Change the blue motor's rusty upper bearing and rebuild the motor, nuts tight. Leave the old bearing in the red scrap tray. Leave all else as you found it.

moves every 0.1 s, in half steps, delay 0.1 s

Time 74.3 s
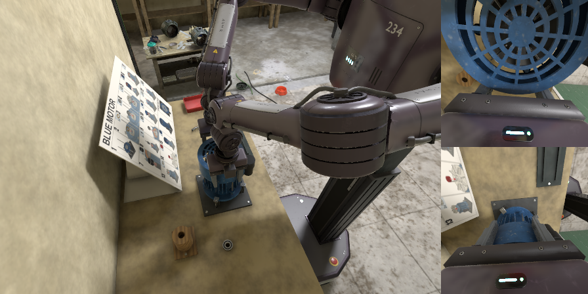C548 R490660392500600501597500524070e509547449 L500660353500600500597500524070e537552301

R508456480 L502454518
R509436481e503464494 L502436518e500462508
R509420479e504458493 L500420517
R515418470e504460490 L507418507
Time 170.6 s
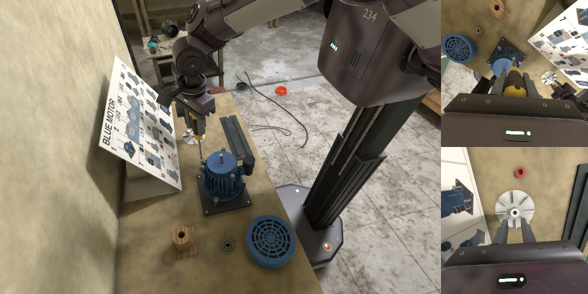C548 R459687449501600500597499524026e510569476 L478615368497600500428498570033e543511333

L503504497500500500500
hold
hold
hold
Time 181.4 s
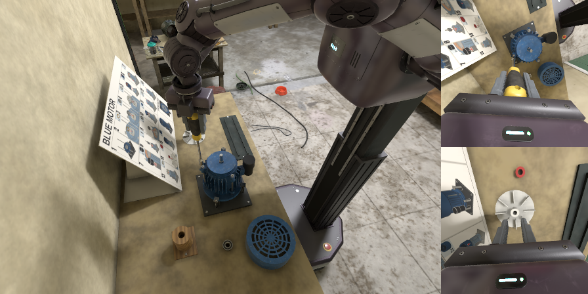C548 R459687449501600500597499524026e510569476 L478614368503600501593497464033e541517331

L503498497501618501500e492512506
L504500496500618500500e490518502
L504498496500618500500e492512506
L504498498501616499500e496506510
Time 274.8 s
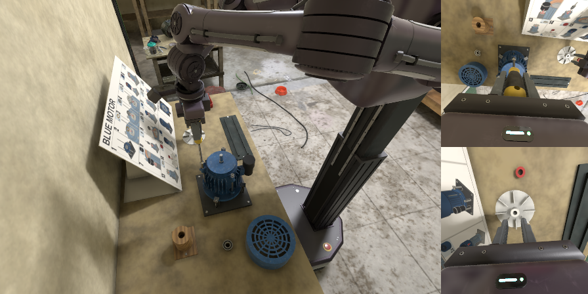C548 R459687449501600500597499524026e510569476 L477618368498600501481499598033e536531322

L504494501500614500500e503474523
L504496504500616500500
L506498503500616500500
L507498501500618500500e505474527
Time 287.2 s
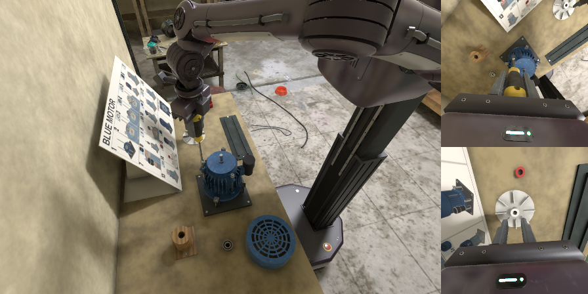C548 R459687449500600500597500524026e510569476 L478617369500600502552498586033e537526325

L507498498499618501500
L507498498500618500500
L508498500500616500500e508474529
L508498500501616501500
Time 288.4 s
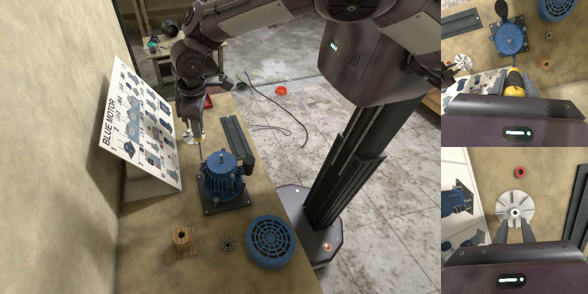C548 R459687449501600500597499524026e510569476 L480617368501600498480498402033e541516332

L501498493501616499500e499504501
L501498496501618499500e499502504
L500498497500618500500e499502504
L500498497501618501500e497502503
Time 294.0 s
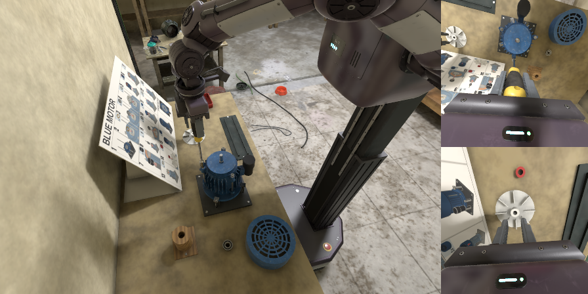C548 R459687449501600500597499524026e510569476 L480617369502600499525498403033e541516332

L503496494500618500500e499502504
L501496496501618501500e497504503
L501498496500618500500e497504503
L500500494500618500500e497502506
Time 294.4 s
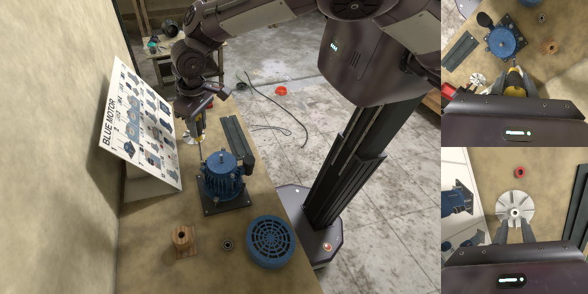C548 R459687449501600500597499524026e510569476 L479617368500600498440498420033e541516332

L500498494500618500500e497502503
L501498496500616500500e499502504
L500498500501616499500e499502507
L500498500501618499500e497504509
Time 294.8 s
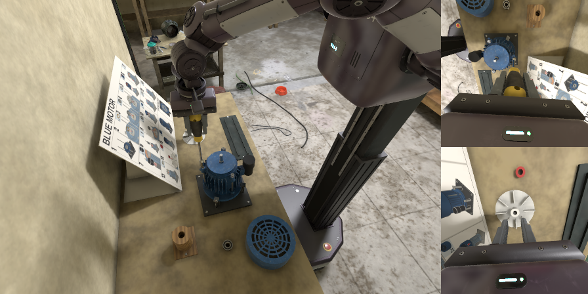C548 R459687449501600500597499524026e510569476 L479617367498600498401498485033e541515331

L500498500500618500500
L500500500500610500500
L503504500500568500500
L504510498500524500500
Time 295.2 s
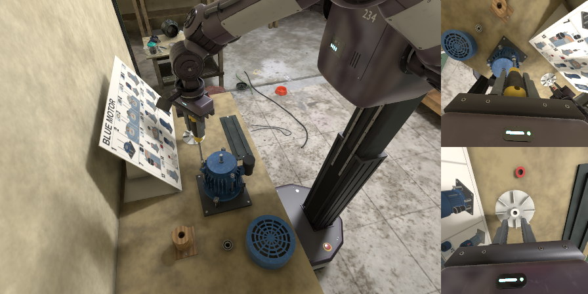C548 R459687449501600500597499524026e510569476 L478617368499600500429499571033e543512334

L503508497
hold
hold
L504502496500450503500
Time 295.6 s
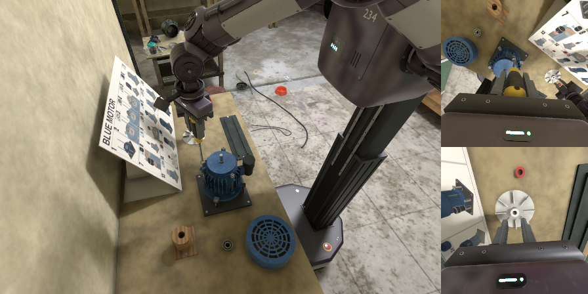C548 R459687449500600500597500524026e510569476 L478618368499600500433499574033e542513335

L506502497500400503500e481540468
L507502496500382500500
L507502496501380499500
L510502498501380501500
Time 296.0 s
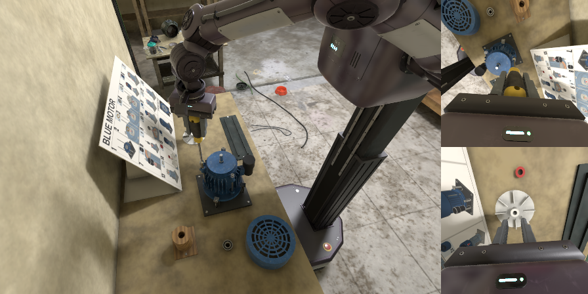C548 R459687449501600500597499524026e510569476 L478618368498600499403499525033e540518330

L511502500501382501500
L510502501501382501500
L507502501501380499500e487530499
L506502503501380499500
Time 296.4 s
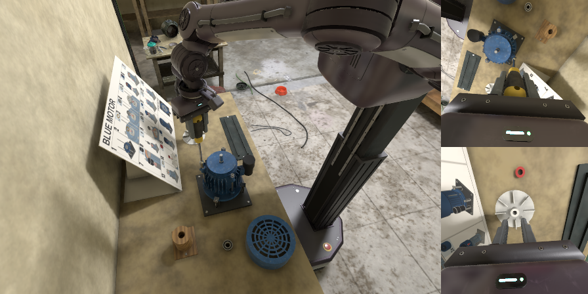C548 R459687449501600500597499524026e510569476 L479618368499600498420498440033e538524326

L506502503500382500500e492522503
L506502503501382501500e495512506
L504502504501382501500e496506507
L502502504501382501500e496506507
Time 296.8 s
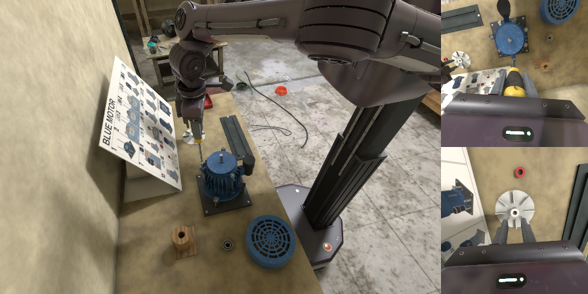C548 R459687449501600500597499524026e510569476 L480618368501600498509498400033e537527326

L502502504501382501500e495510506
L500502503501382501500e496508504
L499502501501382501500e497506503
L499502501501382501500e496510502
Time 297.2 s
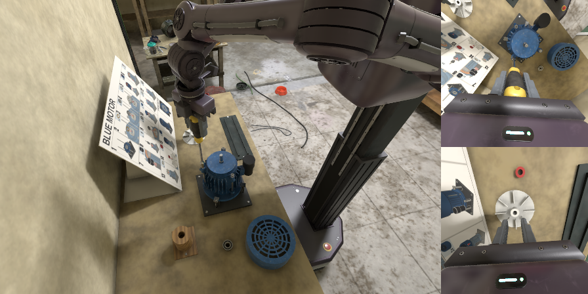C548 R459687449501600500597499524026e510569476 L480618369502600499576498435033e536528326

L499502501500382503500e497510500
L499502499500380503500e497504503
L497504497501380501500e497510497
L498504496501382501500e497510497
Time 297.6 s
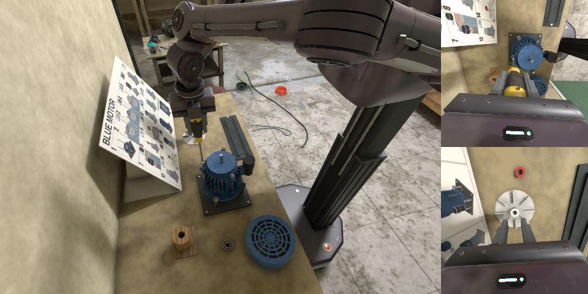C548 R459687449500600500597499524026e510569476 L479618369502600501595498530033e536528326

L498502496499382501500e499508499
L500504494500382500500e497510497
L500504494500382500500e499506499
L503504494499382501500
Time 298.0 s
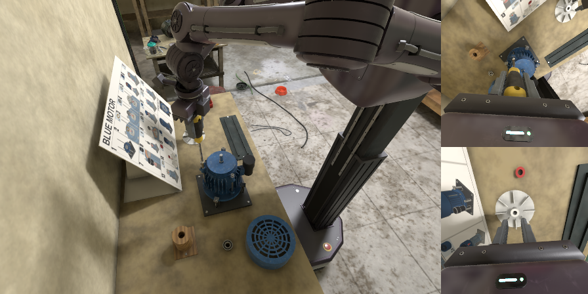C548 R459687449501600500597499524026e510569476 L478618369500600502537498593033e536529324

L504502496499390501500e496520496
L503498494501430501500
L504494496501484501500
L504492498500546500500
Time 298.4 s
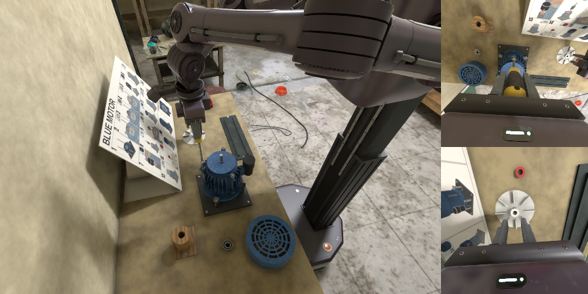C548 R459687449501600500597499524026e510569476 L477618368499600501474499597033e536531322

L506490503500594500500
L504492504500614500500e505470524
L504494504500616500500
L507496501500616500500
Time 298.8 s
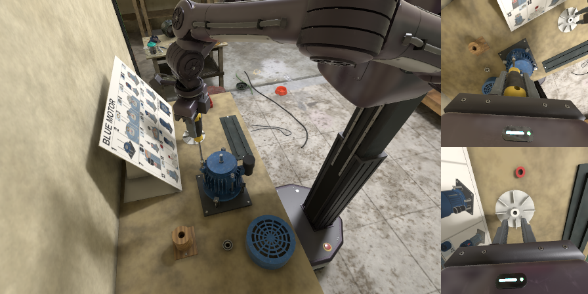C548 R459687449501600500597499524026e510569476 L478617369500600502542499591033e537527324

L507500501500618500500
L507500498500618500500
L507498498501618501500
L508496500501616501500
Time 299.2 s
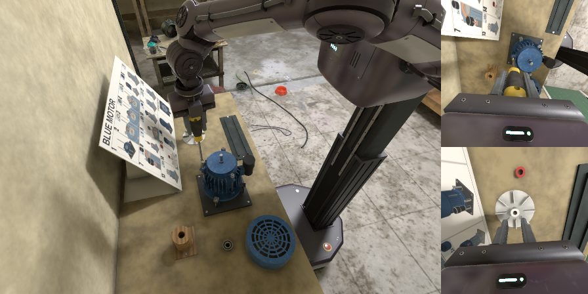C548 R459687449501600500597499524026e510569476 L478617369502600501597498524033e538522328

L510496498500616500500
L507498496500618500500
L507498496500618500500e500496514
L505498494499616501500e496506504
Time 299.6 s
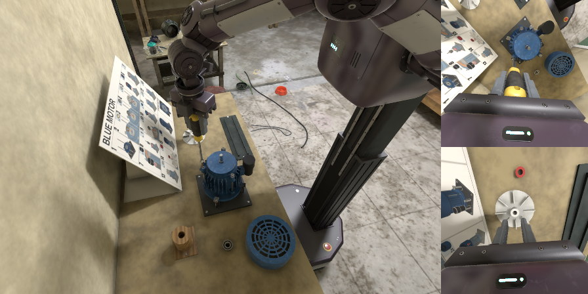C548 R459687449501600500597499524026e510569476 L479617369502600500579498439033e541516333

L504498493501616501500e496506502
L505498494500618500500e497504503
L505498494500618500500e497504503
L504498496500618500500e499504504
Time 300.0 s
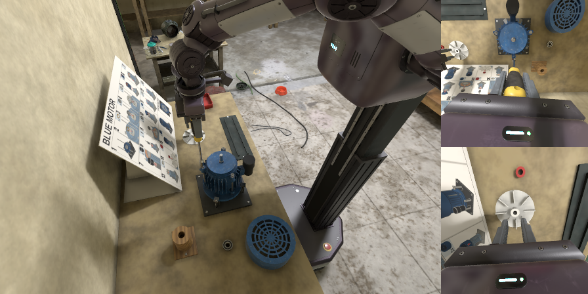C548 R459687449501600500597499524026e510569476 L480617368501600498503498400033e541516332

L501498493500618500500e497504503
L500498494500618500500e497504503
L501500496500610500500e499502504
L503506497500568500500
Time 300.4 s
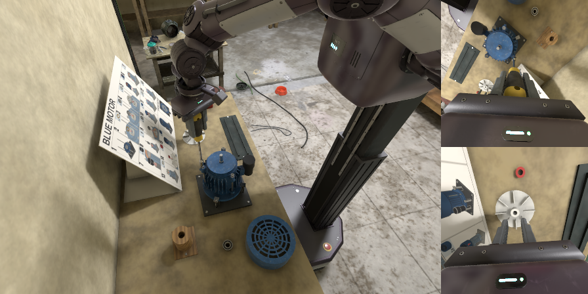C548 R459687449501600500597499524026e510569476 L479617368500600498424498435033e541515332

L503510497500524500500e490516502
hold
hold
hold
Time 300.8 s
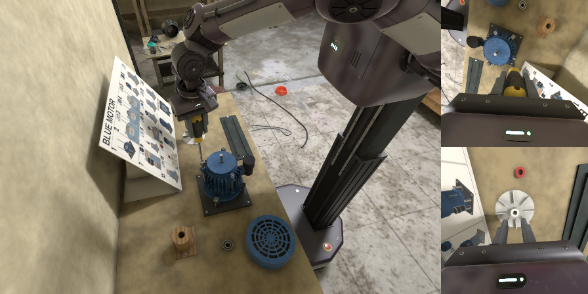C548 R459687449500600500597499524026e510569476 L479618368499600498413498452033e541516331

hold
L506502500501450501500
L507502501501400501500
L507502501503382500500
L504502501503380500500
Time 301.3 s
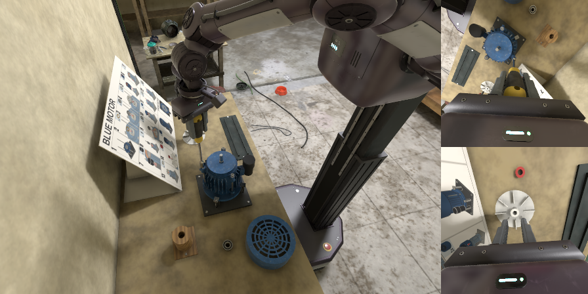C548 R459687449501600500597499524026e510569476 L480618368499600497435498424033e539519329

L506502503501380499500
L504502504500380500500
L504502504500382500500e492526500
L503502503501382501500e493518502
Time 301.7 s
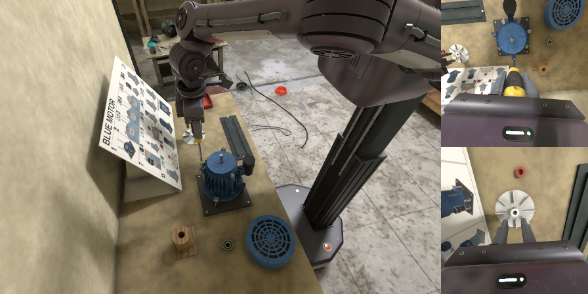C548 R459687449501600500597499524026e510569476 L480618369501600498520498402033e537526326

L501502501501380501500e496508504
L499502501501380501500e496504507
L499502501501382501500e496508504
L499502501501382501500e494512503
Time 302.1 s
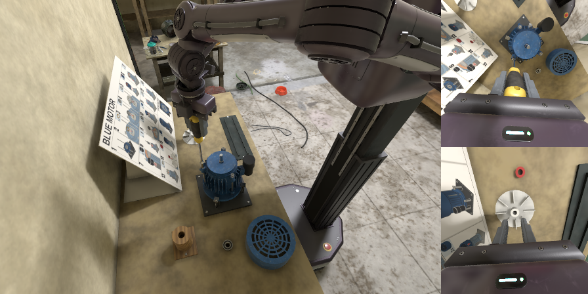C548 R459687449500600500597499524026e510569476 L479618369502600500589498454033e536528326

L499502499501380501500e497506503
L499502499501380501500e496512499
L499502499501382501500e496510499
L500502497500382500500e497504503
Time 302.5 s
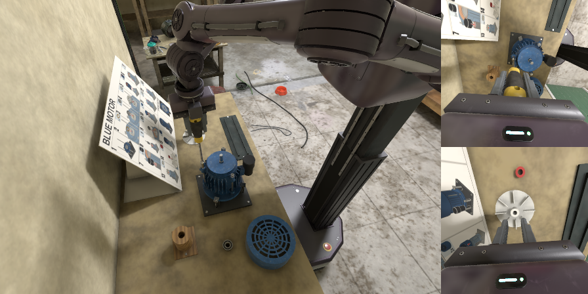C548 R459687449501600500597499524026e510569476 L478618369501600501591498540033e536529325

L501500496500382500500e497510500
L503500494500382500500e497510500
L504498493500382500500e499508499
L505496494500392500500e496518496
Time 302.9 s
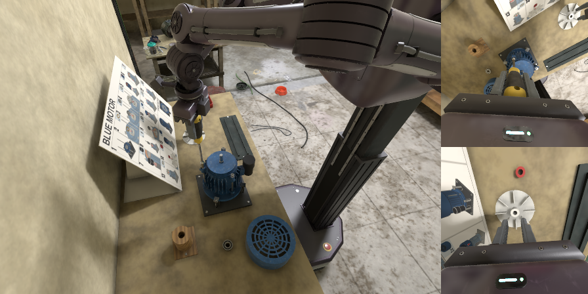C548 R459687449501600500597499524026e510569476 L478619369500600501526499597033e536530324

L506498497500434500500e494518500
L504500498500476500500
hold
hold
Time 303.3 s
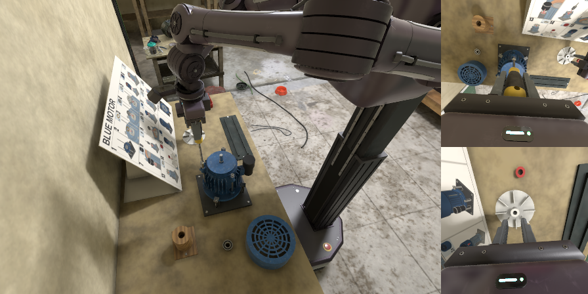C548 R459687449501600500597499524026e510569476 L478619368499600501474499597033e536532322

L504490498
L504482498500508500500e503480514
L504482501500548500500e506468520
L507488507500592500500e506468522
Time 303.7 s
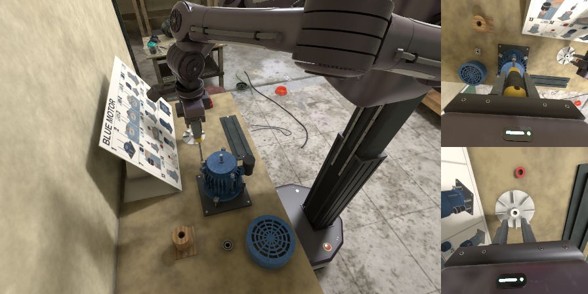C548 R459687449501600500597499524026e510569476 L478617368499600501476499597033e536530323

L510494510500612500500
L513498510500614500500
L516498512500614500500
L519498515500614500500
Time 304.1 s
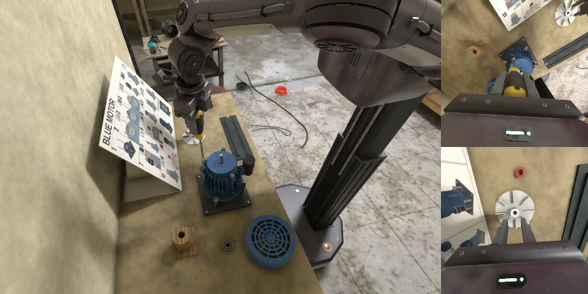C548 R459687449501600500597499524026e510569476 L479616370500600501541499591033e538523326

L523498516500614500500
L525498518500616500500e511470529
L526498519500616500500e514468535
L526496519500614500500e514470535
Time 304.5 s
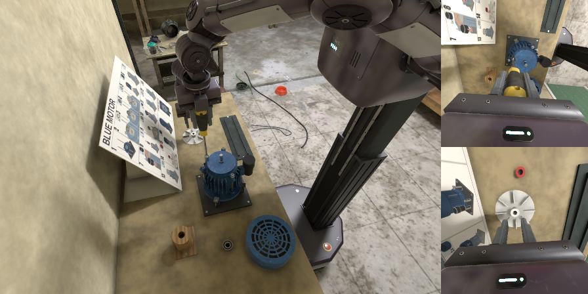C548 R459687449501600500597499524026e510569476 L483616374501600501599499516033e540517331

L526496519500614500500e511480527
L526498519500614500500e505490518
L526500516501614499500e503494514
L526498516501614499500e505492515
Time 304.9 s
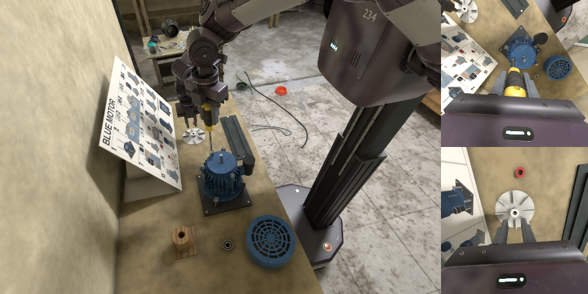C548 R459687449501600500597499524026e510569476 L488616379502600499576498435033e543511336

L526498516500616500500e503494514
L523496516501616501500e502496513
L520498516501614501500e503494514
L519498512500614500500e502498513
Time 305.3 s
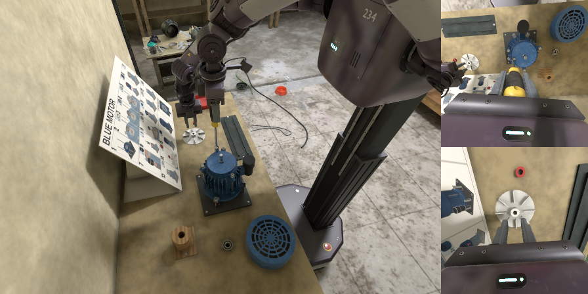C548 R459687449501600500597499524026e510569476 L493616383501600499498499400033e545509338

L516498509500616500500e499502507
L514498511501616499500e499502507
L510498510501614499500e499502507
L509498508500614500500e499500510
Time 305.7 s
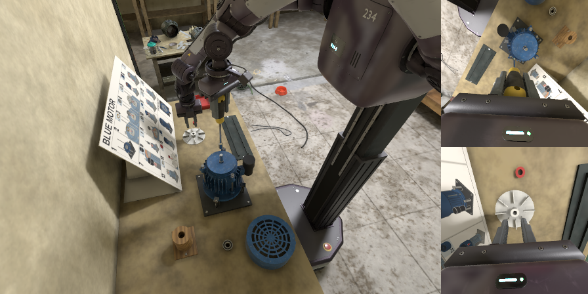C548 R459687449501600500597499524026e510569476 L496616386500600498422499437033e546507339

L506498505500616500500e499500507
L503498503500616500500e496504502
L501498501501614501500e496504502
L500498500501614501500e502500507
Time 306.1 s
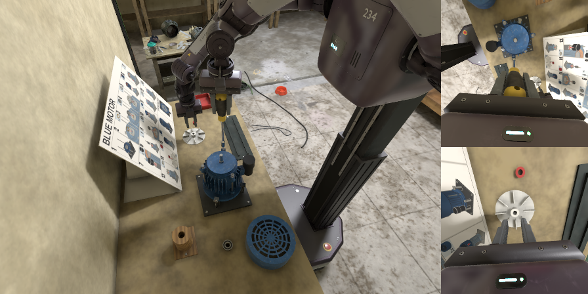C548 R459687449501600500597499524026e510569476 L496616388499600499402499520033e546507340

L500502500500616500500
L501506501500608500500
L503510500500566500500
L504512498500524500500
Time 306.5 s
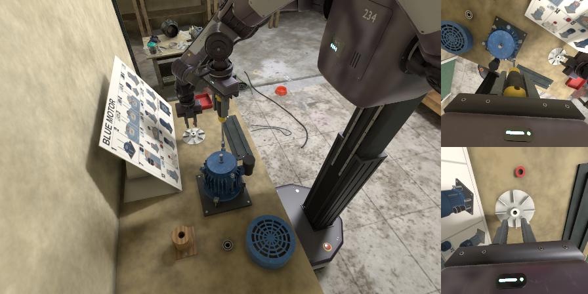C548 R459687449501600500597499524026e510569476 L495617388499600501450499587033e548505343

L503512497
L503508497
hold
hold
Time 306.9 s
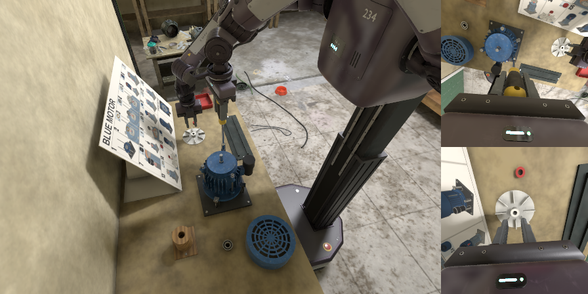C548 R459687449501600500597499524026e510569476 L495619388499600501460499592033e547505344

hold
L504504498500450500500
L504504496500400500500e469538465
L507504493500382500500
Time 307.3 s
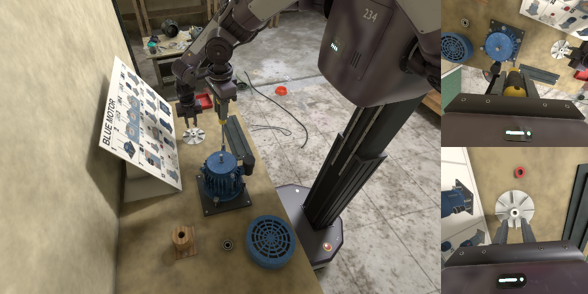C548 R459687449501600500597499524026e510569476 L496619388499600501456499590033e547506343

L508504494500382500500
L510504495500382500500
L511504497501382499500
L510504498500382500500
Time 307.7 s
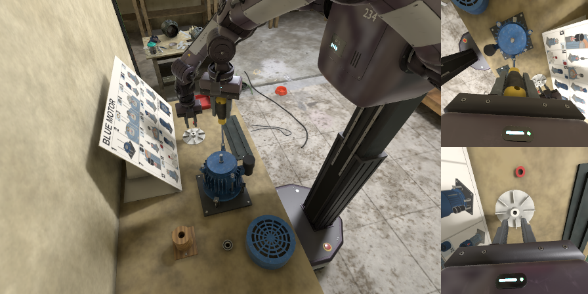C548 R459687449501600500597499524026e510569476 L496619388498600499403499524033e542514336

L506504500500382500500
L504504501500382500500
L504504501501382501500e487530493
L503504503501382501500
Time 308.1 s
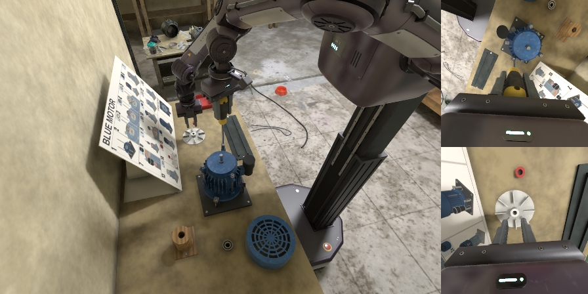C548 R459687449501600500597499524026e510569476 L497619388500600498421499439033e538521332

L503504506501382501500e489530495
L503504506501382501500e493518499
L503504506501382501500e496510502
L502504504500384503500e499506501
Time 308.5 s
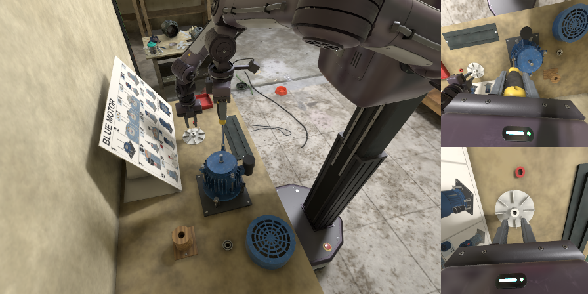C548 R459687449500600500597499524026e510569476 L498619389502600498499498400033e536525331

L502504504501384501500e497508500
L501504501501382501500e497508497
L500504500501382501500e497506500
L500504497501384501500e497510497
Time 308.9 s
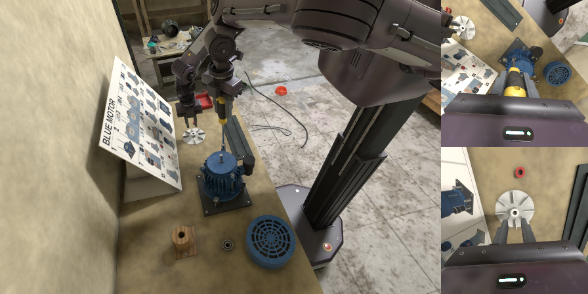C548 R459687449500600500597499524026e510569476 L497619390502600499577498436033e536526331

L500504497500384500500e499506499
L498504496500382500500e496510499
L498504493500382500500e497506500
L498504493500382500500e499504501
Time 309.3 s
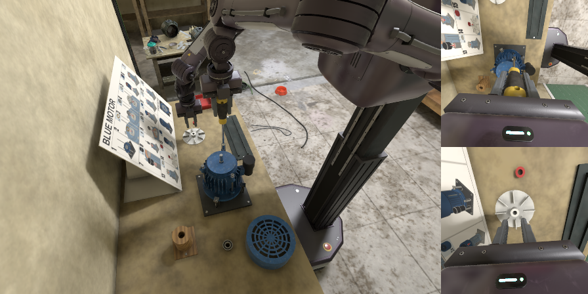C548 R459687449500600500597499524026e510569476 L496619390501600502595499531033e536527329

L498504493500382500500e497508503
L500504492499382499500
L500504492499390499500
L501504493500432500500e493518502
